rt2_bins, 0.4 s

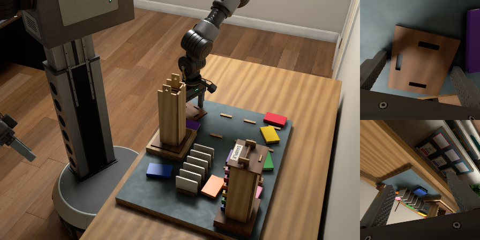R 420 -402 1006, 46 40 -79, -88 11 -45, 77. L 430 196 854, 0 0 -100, 7 -100 0, 95. Base. Camera 1267 -574 1756, -58 50 -64, 65 76 0

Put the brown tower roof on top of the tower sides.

0 128 128 128 128 128 128 77 128 128 129 128 128 128 89 128 128 128
